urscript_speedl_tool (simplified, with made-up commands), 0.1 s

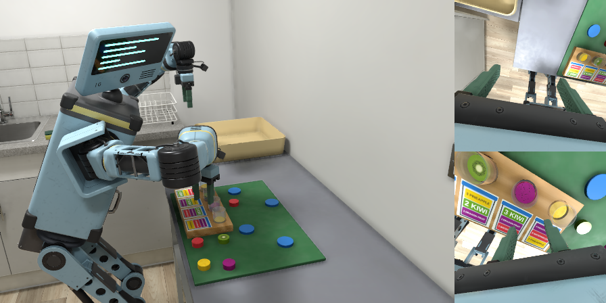R -104 617 1205, 0 100 1, 82 0 -57, 48. L -180 390 1637, 0 100 0, 25 0 -97, 100. Base. Camera 717, -1 35 94, 100 4 0

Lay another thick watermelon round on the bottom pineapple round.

right: speedl(in_tool([-0.193, 0.106, 0.028, 0.01, -0.03, -0.08]), a=5)
right: rq_move(144)
left: speedl(in_tool([0.000, 0.000, 0.000, 0.00, 0.00, 0.00]), a=5)
left: rq_move(23)
set_base([0.000, 0.000, 0.00])
